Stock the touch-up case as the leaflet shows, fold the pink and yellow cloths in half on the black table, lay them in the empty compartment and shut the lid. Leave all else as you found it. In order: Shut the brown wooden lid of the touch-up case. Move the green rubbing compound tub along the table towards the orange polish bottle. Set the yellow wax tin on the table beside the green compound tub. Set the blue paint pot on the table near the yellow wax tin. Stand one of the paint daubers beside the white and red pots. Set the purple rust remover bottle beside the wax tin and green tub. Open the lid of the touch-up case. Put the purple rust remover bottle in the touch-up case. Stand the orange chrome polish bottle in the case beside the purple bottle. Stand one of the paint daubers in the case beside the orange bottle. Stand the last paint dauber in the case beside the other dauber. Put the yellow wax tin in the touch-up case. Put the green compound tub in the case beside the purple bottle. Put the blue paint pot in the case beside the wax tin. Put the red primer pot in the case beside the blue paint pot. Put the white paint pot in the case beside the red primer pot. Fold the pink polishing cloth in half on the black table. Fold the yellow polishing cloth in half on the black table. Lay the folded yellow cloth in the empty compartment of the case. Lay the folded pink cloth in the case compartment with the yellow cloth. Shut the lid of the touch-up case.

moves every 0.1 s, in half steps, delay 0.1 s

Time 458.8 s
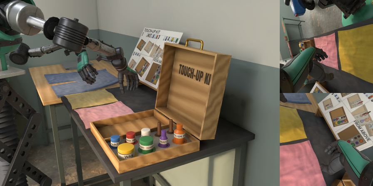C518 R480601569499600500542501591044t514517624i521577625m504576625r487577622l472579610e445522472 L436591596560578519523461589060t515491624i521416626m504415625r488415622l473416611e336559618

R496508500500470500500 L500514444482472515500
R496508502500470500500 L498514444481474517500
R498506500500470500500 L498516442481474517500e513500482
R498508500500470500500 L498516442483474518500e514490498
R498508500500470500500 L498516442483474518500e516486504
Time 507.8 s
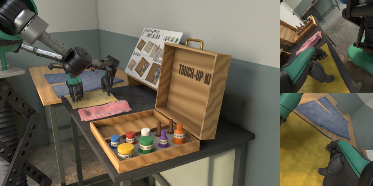C518 R447621628500600500461500592072t515503624i521591625m504591625r487591622l473592608e434554529 L404621608499600500457500590072t515497624i521410626m504410625r487409622l472409609e318547641

R500504500 L500504498
R500508500 L500508500
R500510500 L500510500
R500508500 L500508500
R500506500 L500506498
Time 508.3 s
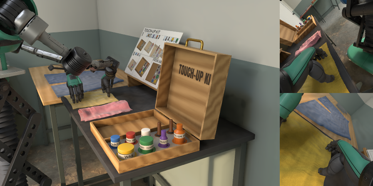C518 R447623628500600500460500592072t515503624i521591625m504591625r487591622l473592608e434555530 L404623608499600500457500590072t515497624i521410626m504410625r487409622l472409609e319547640

R500504500 L500504498
hold
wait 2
R500502500 L500502500
R500506500 L500504500
R500508498 L500506500m500499500
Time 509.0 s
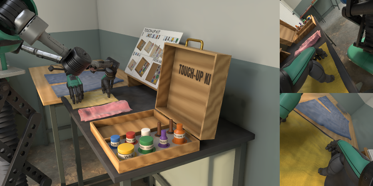C518 R447624628500600500461500592072t515503624i521591625m504591625r487591622l473592608e434555530 L404623608500600500457500590072t515497624i521410626m504410625r487409622l472409609e319548640

R500508498m500500501
L500506500
R500508498i500499500 L500508500
Rm500501501
R500510498t500501501
hold
Lm501498500
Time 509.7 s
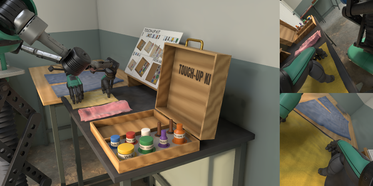C518 R447624628500600501461499592072t515503624i521590625m504589625r487591622l473592608e433555530 L404624608500600500457500590072t515497624i521410626m504410625r487409622l472409609e319548640

Rm500502501 Lm501498501
R500510498498498502500
Rt499501500 Lm500498501
Rt499501500 Li499499499
Rt499499500m500501501l500499500 Lt500498500m500499500l500501500
Rt500505500i500494500m500494501r500494500l500494501 Lt500493500i500505500m500506500r500506500l500506501
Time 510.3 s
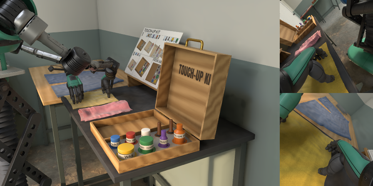C518 R447624628500600501460499592072t515503625i521590625m504589625r487591622l473592608e433555531 L404624608500600500457500590072t515497624i521410625m504410625r487409622l472409609e319548639

R500510496498500500500t500510500i500488500m500488500r500489500l500489501 Lt500487500i500511500m500512500r500511500l500511500
Ri500488500r500488500l499492499 Lt500486500i500514500r500512500
R502510496t500511500i500494500m501500500r500490500l499495498 Lt500487500i500512500m500499500r500510500l500505498
Rt500510500i500495500r500495500l500500499 Lt500490500i500505500r500505500l500500499
Rt500499500i500499500m500499500l500499500 Lt501500500i501500500m500501500l500501500
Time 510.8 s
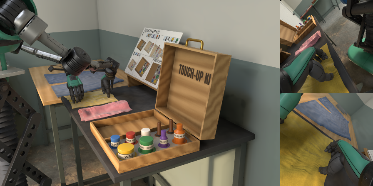C518 R447624628500600501460499592059t515508625i521577625m504586625r487578622l472578609e433555531 L404624607500600500457500590055t515489624i521422625m504416625r487422622l473422609e319548639

R500508498t500515499i500492499m500493500 L498506502t501485498i500508499m500507499
Rt502531495i500484497m500488499r500499500l500498500 Lt502470494i500516498m500512499
Rt503541490i499480495m500485498r500498500l500498500 L498508502t504460489i500522496m500514498r500502500l500502500
Rt503536488i499481495m500482497r500493500l500493500 Lt503470489i500522495m500513498r500506500l500506500
Rt501514495m500485498r500489500l500489500 Lt501490497i500515497m500510499r500510500l500509500
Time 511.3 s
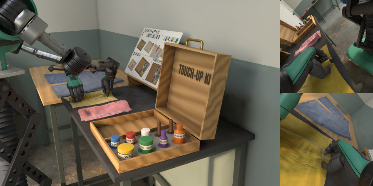C518 R447624628500600501460499592019t517536621i521561623m504580624r487575622l472577609e433555531 L404624607500600500457500590017t517460619i521432624m504425624r487425622l473423609e319548639

R500506498t499498502i500494500m500490500r500489500l500489500 Lt499505503i500507499r500510500l500510500
R500506498t499492504i500495500r500491500l500491500 L498506504t499508504i499505500m500502501r500508500l500508500
R502508496t499490504i501497501m500496501r500493500l500494500 L498508504t499509504r500506500l500506500
R502510496t499491503i501499501r500495500l500495500 Lt499508504i500502501l500504500
Rt499493502i500501501 Lt499507503i500501501m500500501r500503500
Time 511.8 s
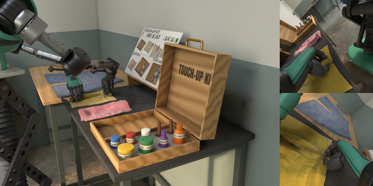C518 R447624628500600501460499592006t516539621i520554623m504567624r487560622l472562609e433555531 L404624607500600500457500590007t516460620i521440624m504435624r487438622l472436609e319548639

Rt499495502r500498500l500498500 Lt499505502l500502500
Rt500496502i500502501 Lt500504501r500502500l500502500
Rt500496501m500498501l500499500 Lr500502500l500502500
Rr500499500l501498500 Lt500503501
Rm500497501 Li500500501
Rt499496501i500501501r500499500 Lt500503501
hold
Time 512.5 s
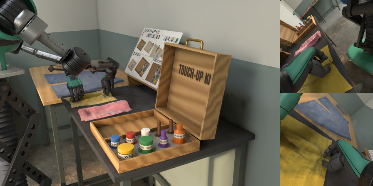C518 R447624628500600501460499592014t516531623i521555624m504566625r487556622l473557609e433555531 L404624607500600499457500590014t515467624i521441625m504435625r487442622l472440609e320548639

Lm500501500r500501500l500501500
Rr500499500
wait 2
L498508506t500496499i500503499m500502500
Lt501488497i500507498m500504500
L498506504t502481493i500511496m500506498
Li500512496r500501500l500501500
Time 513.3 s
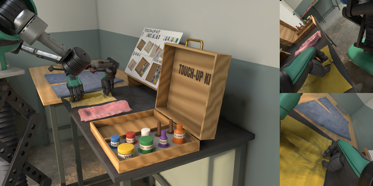C518 R447624628500600501460499592015t515530623i521555625m504566625r487555622l473557609e433555531 L404624607500600500457500590005t516460622i521442625m504439625r487443622l472441609e319548639

Lt501492497i499509497m500503499r500502500l500502500
Lt500495498i499507498m500501500
Lt500497500m500500501
L500504504t500499500i500505499r500501500l500501500
Lt500501501
Lt500502501i500504500r500502500l500502500
Lt500503501i500503499
Li500502500m500500501
Lt500502501r500501499
Lt500502501
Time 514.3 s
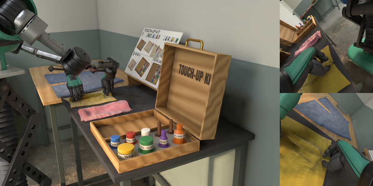C518 R447624628500600501460499592015t515530623i521555625m504566625r487555622l473557609e433555531 L404623607500600500457500590005t515462623i521444625m504441625r487447622l472445609e319548640

Lt501492498i500507498m500503499r500501500l500501500
Lt502478491i499514494m500507497r500501500
Lt504467482i498521490m500510495r500502500l500502500
Lt504468482i498521490
hold
Li497521490m501508496
Lt504469483i497522490m501509497r500501500
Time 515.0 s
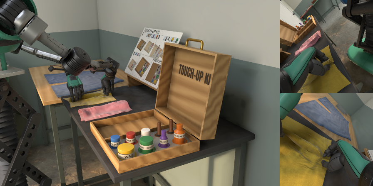C518 R447624628500600501460499592015t515530623i521555625m504566625r487555622l473557609e433555531 L404623607500600500457500590000t516458622i522445625m504444624r487449622l472447609e319548639

Ll501501500
Lt504468482r500502500
Lt504467482i497523490m501509496l500502500
hold
L498504504
L500500504t504466481i497523489m500509496r501502500
L500494504
L502488502i497524489
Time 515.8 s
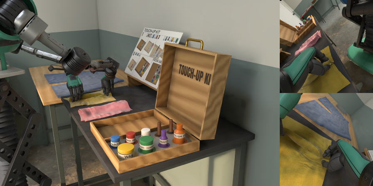C518 R447624628500600501460499592015t515530623i521555625m504566625r487555622l473557609e433555531 L404623607500600500457500590000t516459623i522446626m504445624r487450622l472449609e319548640

L504482502
Rl500499500 L506478502t505465481r500501499l501501500
L506476502m501510496
L504476502
L504476502i497525488m501510495r500501500l500501500
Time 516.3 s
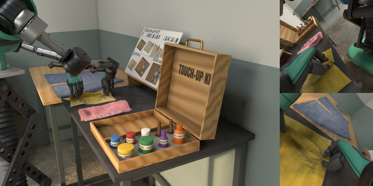C518 R447624629500600501460499592015t515530623i521555625m504565625r487555622l473556609e433555531 L405619608500600500457500590000t516459623i522446626m504445625r488451622l473450609e319546641

L504476502
L504480500
L504482500
L504486500
L502490500
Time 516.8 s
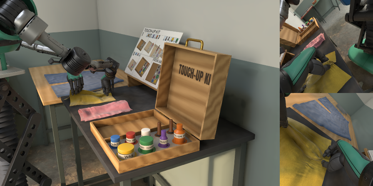C518 R447624629500600501460499592015t515530623i521555625m504565625r487555622l473556609e433555531 L405613608500600500457500590000t516459623i522446626m505446625r487451622l472450609e319544643

L502494500
hold
hold
hold
R504504492t500496501i500504501m501500500r500503500l499504501
R502496492t500489502i501515502m500508501r500510500l497515502
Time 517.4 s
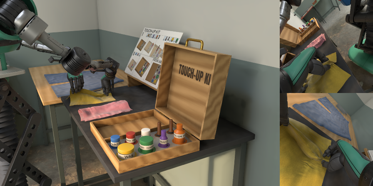C518 R447624629500600501460499592014t515530623i521555625m504565625r487555622l473556609e433555531 L406612608500600500457500590000t516459623i522446626m505446625r487451622l472450609e319543643

R502488496496502500500t500483501i500519501m500515500r500521500l500519501
R500480498t500484500i500522500m500515500r500523500l501518500
R498482500498500500500t500490499i500516498l501514499
R496488496i500509499r500509499l501511498
R494494498
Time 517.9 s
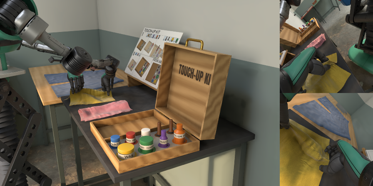C518 R447621627500600499461501592054t515512625i521580626m504582626r487580622l472580611e435554529 L406612608499600500457500590000t516459623i522446626m505446625r488452622l472451609e319543643

R496496498
R496498498r500501500
R496498496
R496498498
R496498498
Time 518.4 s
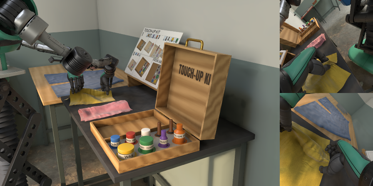C518 R446620627500600499460501592058t515510624i521584625m504583626r487584621l473586609e435554528 L406612608499600500457500590000t516459623i522446626m505446625r488452622l472451609e319543643

hold
hold
hold
R498502500
R494506500
R490512500502500500500
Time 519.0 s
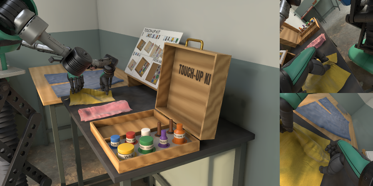C518 R446620627500600499460501592058t515510624i521584625m504583626r487584621l473586609e435554528 L406612608499600500457500590000t516459623i522446626m505446625r488452622l472451609e319543643

R490514500
R492512500
R494508500
hold
hold
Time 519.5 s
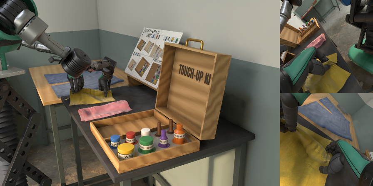C518 R443623627500600500460500592058t515510624i521584625m504583626r487584621l473586609e434556528 L406612608500600500457500590000t516459623i522446626m505446625r488452622l472451609e319543643

R500500500
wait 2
R500502500
R500504500
R500504500
R500504500
R500506500m500501500
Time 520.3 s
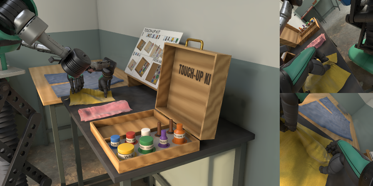C518 R443624627500600500460500592058t515510624i521584625m504583625r487584621l473586609e433556528 L406612608500600500457500590000t516459623i522446626m505446625r488452622l472451609e319543643

hold
hold
Rt500504500i500497500m500498500r500497500l500496500
Rt500509500i500492500m500492500r500492500l500490500
Rt500513500i500488500m500488500r500488500l500487500
Rt500512500i500488500r500488500l500487500
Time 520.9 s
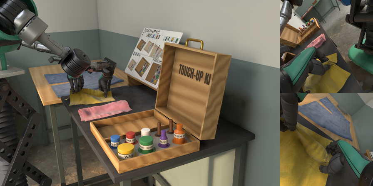C518 R443624627500600500460500592050t515514624i521579626m504579625r487578622l473579609e433556528 L406612608500600500457500590000t516459623i522446626m505446625r488452622l472451609e319543643

Rt500511500i500488500m500488500r500488500l500488500
R500506498t500510500i500487500m500488500r500493500l500495500
Rt500511500i500498499m500495500r500495500l500496500
Rt500504500m500496500r500496500
Rt500504500
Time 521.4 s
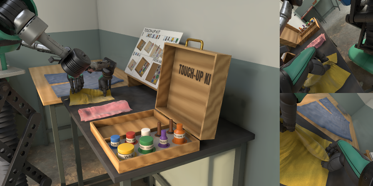C518 R443624627500600500460500592023t515529625i521571626m504564625r487564622l472565609e433556528 L406612609500600500457500590000t516459623i522446626m505446625r488452622l472451609e319543643

R500506496t501511496i500488498m500496499r500496500l500496500
Rt503525490i499481496m500493497
Rt504533484i499478493m500490495
Rt502521490i499486495m500492497r500498500l500498500
Rt502514494i500488496r500498500l500498500
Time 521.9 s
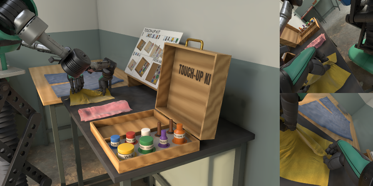C518 R443624627500600500460500592000t516545619i521559624m504558623r487559622l472561609e433556528 L406612608500600500457500590000t516459623i522446626m505446625r488452622l472451609e319543643

R500504498t501510496i500490497m500496500r500498500l500498500
Rt501507498i500491498m500497500r500497500l500498500
Rt500502500i500493499m500498500l500498500
Rt500499501i500495499r500497500l500498500
R498506498t499498501i500497499m500499500l500498500
Rt499497501r500498500l500498500
Rt499496501i500499500
Rt499496502m500501501
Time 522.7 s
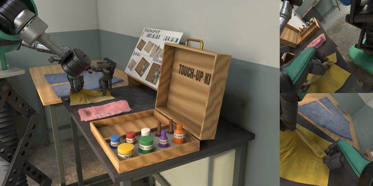C518 R443624627500600500460500592001t516541622i521558624m504556624r487554622l472556609e433556528 L406612608500600500457500590000t516459623i522446626m505446625r488452622l472451609e319543643

Rt500496502i500500501
hold
Rr500499500l500499500
Rm500499500
Rt500504499i500497499m500498500r500499500
Rt501516494i500491497m500495498
R500504496t503528486i499484493m500492496r500499500l501499500
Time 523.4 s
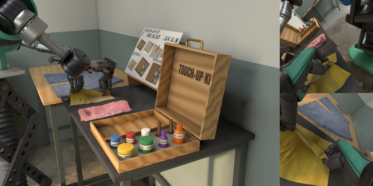C518 R443624627500600500460500592002t515539623i521557625m504556625r487552622l472554609e433556528 L406612608500600500457500590000t516459623i522446626m505446625r488452622l472451609e319543643

R500504496t505532482i499481492m501490495
Rt505531483
Rr500499500
Rt503532483m500490496l500499500
Rm500489496r500498500
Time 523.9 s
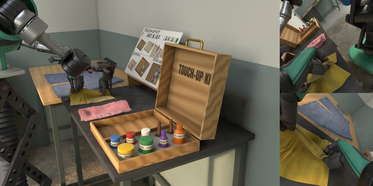C518 R444624627500600500461500592000t517542622i526555625m505555624r487551622l473553609e433556528 L406612608500600500457500590000t516459623i522446626m505446625r488452622l472451609e319543643

Rt504532482l500498500
Ri493481492m500489495
Rt504532482r500499500
Rm500489495l500499500
Rt505533482i494480491m500488495r500499500
Rl500499500
Rt505533481r500499500 L500498500
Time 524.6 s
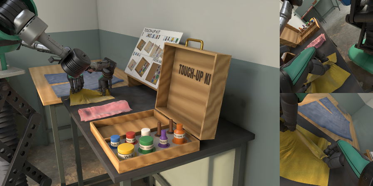C518 R443624627500600500460500592000t515542623i525555625m504553625r487549622l473551609e433556528 L406612608500600500457500590000t516459623i522446626m505446625r488452622l472451609e319543643

R502500498t506534481i496479490l500499500 L500496500
R504494500r500499500 L500492500
R506484500 L498486500
R506476500 L498482500500500498500
R504472500 L496482498
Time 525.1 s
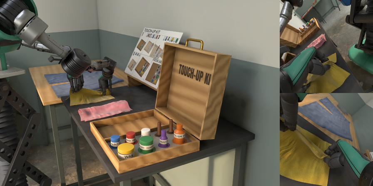C518 R443623627500600500460500592000t513543623i520556626m502553625r487548622l472550609e434556528 L406610608500600500457500590000t516459623i522446626m505446625r488451622l472451609e319543643

R504470500 L496480496
R504468500 L498476496
R506468500 L500472496
R508466498 L500468494
R508464498 L498468492
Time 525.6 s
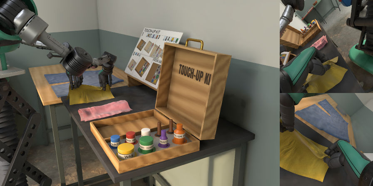C518 R444615627500600500460500592000t513543623i520556626m502553625r487548622l472550609e436554526 L405605608500600500457500590000t516459623i522446626m505446625r487451622l472451609e318541645

R506462496 L498472492r500502499
R508460496 L498478492
R508460496 L500482490
R508464496 L502482488
R508466494 L502484486
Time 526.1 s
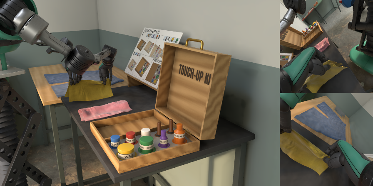C518 R445606626500600500460500592000t513543623i520556626m502553625r487548622l472550609e438552524 L406598606501600500457500590000t516459623i522446626m505446625r487451622l472450609e318539646

R510468492m503488494 L504486484498500500500
R510472490 L505490480
R510474488 L507490478498500500500
R512478484 L507492476498500500500
R513480482 L509492476
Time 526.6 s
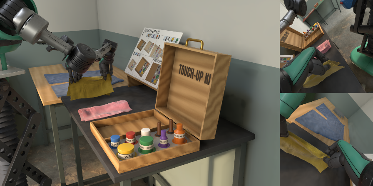C518 R447599623500600500460500592000t513543623i520556626m503554626r487548622l472550609e441550521 L407595602501600499457501590000t516459623i522446626m505446625r487451622l472450609e320538646

R515484480498500498500 L509494474498500500500
R515486478 L509496472
R517488476498500498500 L509498472498500500500
R517490472 L509498474498500500500
R517492472498500500500 L509498474498500500500
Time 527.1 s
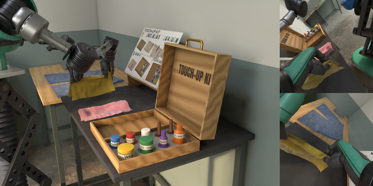C518 R450595618501600498460502592000t513543623i520556626m503554626r487548622l472550609e443549516 L410593596501600498457502590000t516459623i522446626m505446625r487451622l472450609e323538644

R519494471498500500500i499477489 L507498474498500500500
R519494471498500498500 L507498474498500500500
R519494471498500498500 L509498472498500500500
R517494470 L509498472498500500500
R517494472498500500500 L507498474
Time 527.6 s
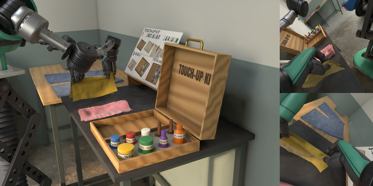C518 R454594610502600497460504591000t514543623i521556626m503554626r487548622l472550609e444547510 L413593590502600497457504590000t516459623i522446626m505446625r487451622l472450609e327539643

R517494474 L507498476498500500500
R515494478498500498500 L505498480
R512496484 L502500486498500500500
R508496492 L500500490
hold
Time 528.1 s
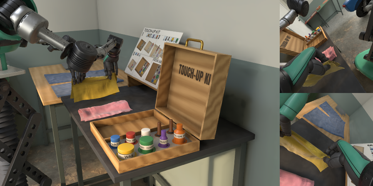C518 R456593604502600495459505591000t514543623i521556626m503554626r487548622l472550609e445546505 L415592586502600496457505590000t516459623i522446626m505446625r487451622l472450609e330540641

R504498500
hold
hold
hold
hold
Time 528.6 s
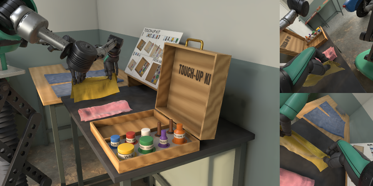C518 R457593603502600495459505591000t514543623i521556626m503554626r487548622l472550609e445546505 L416592585503600495457505590000t516459623i522446626m505446625r487451622l472450609e330540641

hold
hold
R502502502500502500500 L496506500498500500500
R500506504498502498500 L496512502
R498514508496502498500 L494518506496498500500
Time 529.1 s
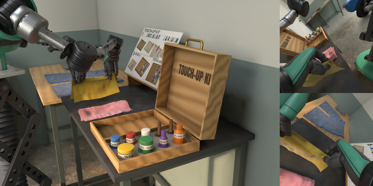C518 R457594603502600495460506591000t514543623i521556626m503554626r487548622l472550609e445546505 L416593585503600495457506590000t516459623i522446626m505446625r487451622l472450609e330540641

R494518510496500498500 L494522508496498498500
R492520512496500498500 L494526510494500498500
R492520514494502496500 L494528512494500498500
R492522516492502496500 L492528516492500498500
R489524518492500496500 L491528518492500496500
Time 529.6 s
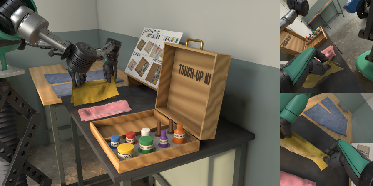C518 R455599606504599490461511591000t514543623i521556626m503554626r487548622l472550609e444547509 L414599588505599491457510590000t516459623i522446626m505446625r487451622l472450609e327543640

R487524522490500496500 L489528520490498496500
R489524524490500494500 L489526522490498496500
R489522524490500494500 L487524524490500496500
R489520522490500496500 L489522524490500496500
R489520522490500496500 L489522522490500496500
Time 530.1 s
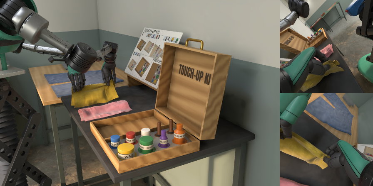C518 R452605611509598481462521590000t514543623i521556626m503554626r487548622l472550609e442549517 L412605593508598482458520588000t516459623i522446626m505446625r487452622l472451609e321547639

R489522524490500496500 L487522524490500496500
R487522526490500496500 L487522524490500496500
R487520526492500494500 L487524526490500494500
R487520526492500494500 L487524526490500494500
R489522526490500496500 L487524526490500496500
